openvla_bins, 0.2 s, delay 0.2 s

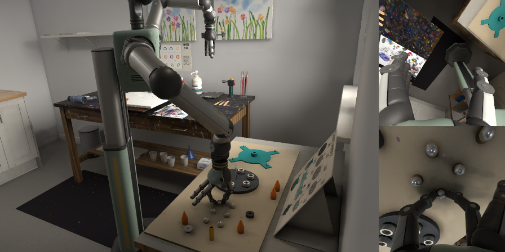R 117 295 1139, 1 95 33, -99 6 -14, 17, tips 0 -20 145, 23 103 129, 0 15 147, -23 103 129. L 133 -444 1778, 5 94 33, 2 33 -94, 126, tips 0 76 145, 23 -74 147, 0 -74 147, -23 -74 147. Base. Camera 1491, -5 -94 -33

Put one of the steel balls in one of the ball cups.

129 123 127 128 128 128 1 128 132 126 128 125 130 128 122 125 128 125 130 128 128 128 128 128 128 255 128 128 128 128 128 128 128 128 128 128 128 128 128 128 128
